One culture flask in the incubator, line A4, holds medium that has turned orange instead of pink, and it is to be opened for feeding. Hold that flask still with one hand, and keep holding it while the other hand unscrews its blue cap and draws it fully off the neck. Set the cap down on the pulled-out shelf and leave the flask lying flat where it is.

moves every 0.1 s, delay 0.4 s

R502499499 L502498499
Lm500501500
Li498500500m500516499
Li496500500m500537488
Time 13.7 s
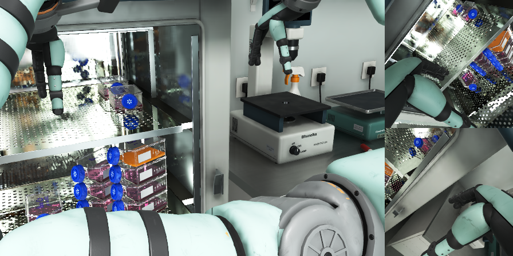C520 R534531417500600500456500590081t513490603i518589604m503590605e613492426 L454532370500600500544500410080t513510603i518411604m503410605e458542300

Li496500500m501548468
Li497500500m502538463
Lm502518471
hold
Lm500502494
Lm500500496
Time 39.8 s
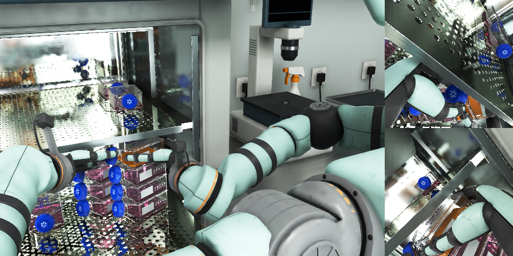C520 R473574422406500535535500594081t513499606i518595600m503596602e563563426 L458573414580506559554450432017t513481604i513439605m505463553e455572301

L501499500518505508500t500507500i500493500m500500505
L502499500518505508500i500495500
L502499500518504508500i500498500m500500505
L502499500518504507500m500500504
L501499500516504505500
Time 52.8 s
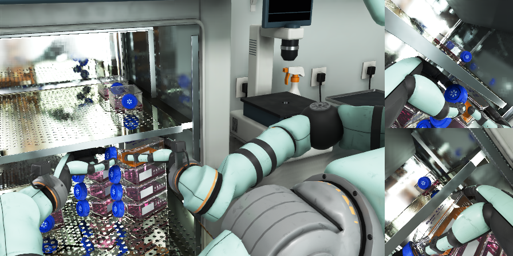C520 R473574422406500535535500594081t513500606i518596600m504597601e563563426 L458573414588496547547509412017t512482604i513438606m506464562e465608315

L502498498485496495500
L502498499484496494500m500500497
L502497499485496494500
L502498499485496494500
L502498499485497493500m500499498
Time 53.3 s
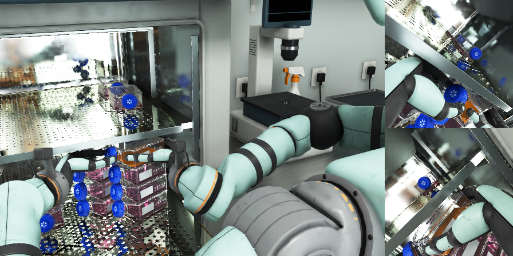C520 R473574422406500535535500594081t513500606i518596600m504597601e563563426 L458573414586499551551493414015t512480604i513440605m506464558e462600309

L502498499486497493500
L502498499487497493500
L502498499492498496500
hold
hold
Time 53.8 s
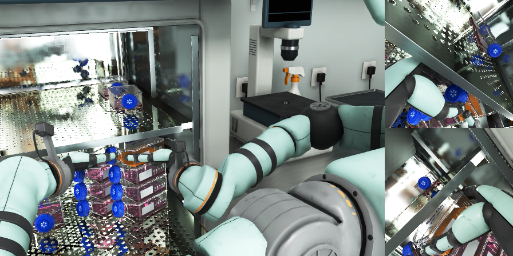C520 R473574423406500535535500594081t513500606i518596600m504597601e563563426 L458573414582505557554460426016t513480604i514440605m506463554e456581303

L501498499t501489498i501512498
L500498500501500500500t500496499i500504499
L500498500505501502500t500501500i500499500
L501498500509502505500t500501500
L501498499513503507500t500502500i500498500
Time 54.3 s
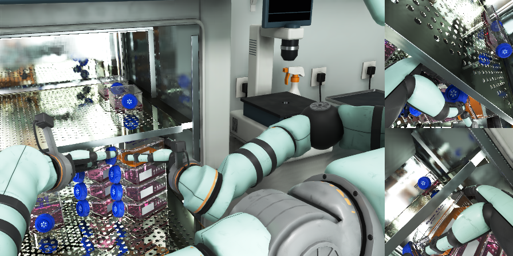C520 R473574423406500535535500594081t513500606i518596600m504597601e563563426 L458573414581507559554450432016t513480604i514440605m506463553e455573302

L501499499516504508500t500502500i500498500
L502499500518505509500t500506500i500494500m500500501
L502499501518505508500t500507500i500494500m500501505
L501499501518505507500i500496500m500500505
L502499500518505507500m500500505
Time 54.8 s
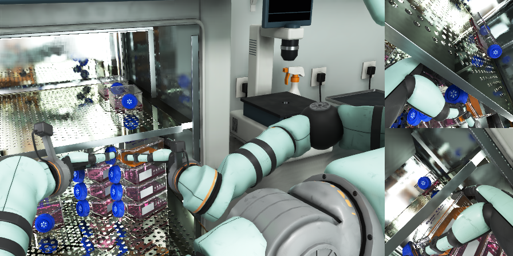C520 R473574423406500535535500594081t513500606i518596600m504597601e563563426 L458573414582504557554466423020t513483604i513438605m506463553e456581303

L502499500516504505500m500500505
L501498500513503504500
L502498500507502502500
hold
hold
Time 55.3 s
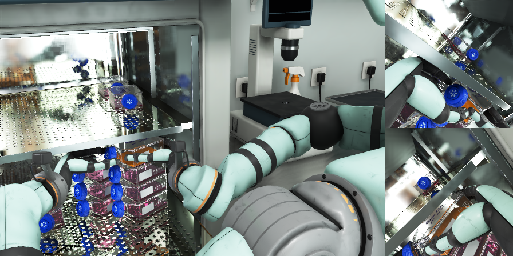C520 R473574423406500535535500594081t513500606i518596600m504597601e563563426 L458573414587499550550499413029t513489604i513432605m506463558e463603312

hold
L501498498t500494500i500506500
L502498498t500488500i500511500
Lt500488500i500512500
L502499499499499500500t500498500i500502500
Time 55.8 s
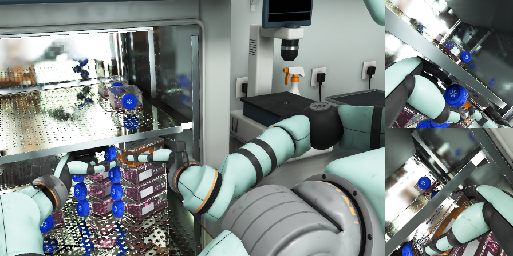C520 R473574423406500535535500594081t513500606i518596600m504597601e563563426 L458573415588496547547510412029t513490604i513432605m506464562e465608316

Lt500497499i500505499m500500499
L502498499497499499500t501491498i501511497m500500497
L502498499492498497500t501487497i501514496
L502498499488497496500t501485497i502516496m500500497
L502498498485496495500i501516496m500500497
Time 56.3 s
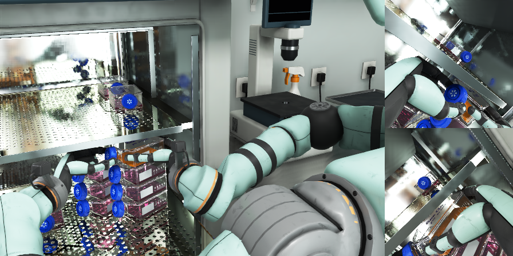C520 R473574422406500535535500594081t513500606i518596600m504597601e563563426 L458573414588496547548510413018t513482604i513438606m506464562e465608315

L502498498484496495500i502516496
L501498499485496494500m500500497
L501498499485496494500
L501498498485496494500
L501498497485497493500m500500498
